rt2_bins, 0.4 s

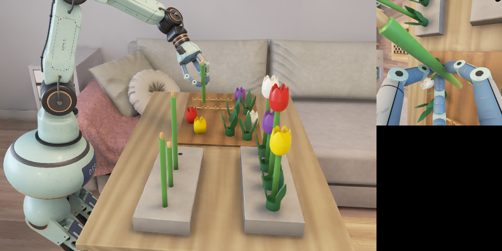R 482 67 239, 51 -41 -75, -62 43 -66, 16, tips 0 -15 146, 16 9 147, -13 7 146. Base. Camera 533 -1145 665, -8 89 -45, 100 8 -1

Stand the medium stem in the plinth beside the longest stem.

0 104 62 131 73 126 133 253 128 128 128 128 128 128 128 128 128 128 128 128
